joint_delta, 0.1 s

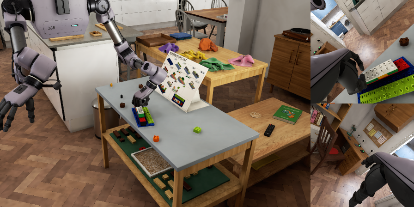R joints 42 5 84 139 93 -141, 663 -348 341, 5 -29 -96, 52 -81 27, 96, tips 15 -12 123, 26 105 124, 5 106 125, -16 106 122, -40 102 103. L joints -1 25 99 62 -99 -91, 352 309 83, 0 0 -100, 17 99 0, 1, tips 15 -35 108, 22 -58 109, 5 -43 74, -11 -40 66, -27 -37 59. Torso joints 614. Base. Camera 1638 -391 869, -75 47 -46, 52 85 1

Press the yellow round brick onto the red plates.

R499500501500500500500t500500500i500500500 L479521510519521506509t500508500i501493500m500500500r500500499l500500501
